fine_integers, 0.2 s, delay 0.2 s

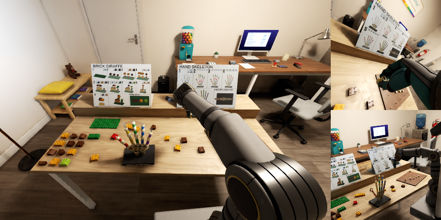R 496 -6 1007, 10 0 -100, 70 -71 7, 5, tips 13 30 104, 20 48 105, 6 47 106. Base. Camera 25 152 1415, 78 -6 -62, -7 -100 0
49610,-620,100707,28662,11862,1419,495,1269,2970,10448,2012,4791,10510,554,4658,10557,0,0,0

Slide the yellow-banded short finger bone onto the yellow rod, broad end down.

47964,10331,105269,27898,13038,1162,0,1467,3468,10249,1941,4591,10454,535,4463,10471,8,20,-1
